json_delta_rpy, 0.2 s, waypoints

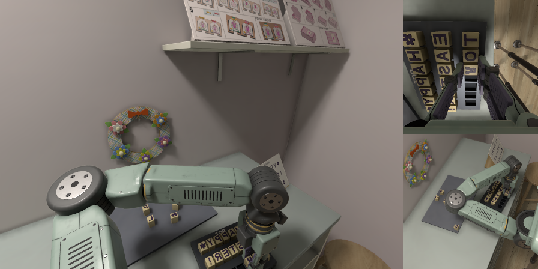R 399 -301 42, 1 0 -100, -99 13 -1, 23. Base. Camera 235 -48 532, 78 -48 -41, -52 -85 0

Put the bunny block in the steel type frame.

{"arm": {"position": {"x": 0.4, "y": -0.3, "z": -0.1}, "rotation": {"roll": 0.0, "pitch": 0.3, "yaw": 0.0}, "grip": 0.00}}
